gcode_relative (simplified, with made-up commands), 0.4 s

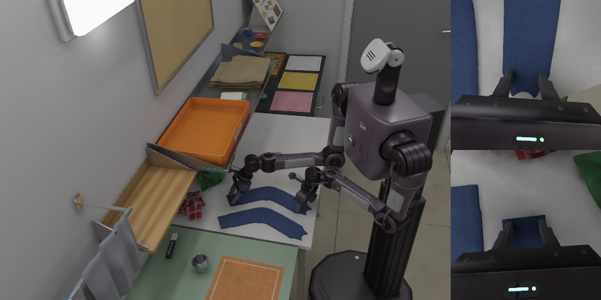R 573 -281 17, 50 0 -87, 1 -100 0, 47. L 285 -136 16, 15 -20 -97, -82 -57 0, 46. Base. Camera 787 1089 1324, -12 -80 -59, -97 21 -8

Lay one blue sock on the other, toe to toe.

T1 G91 G1 X0.2 Y0.2 Z-0.3 A0.0 B0.0 C0.0 S38.6
T2 G91 G1 X0.0 Y0.4 Z-0.8 A-0.2 B0.3 C-0.1 S38.9
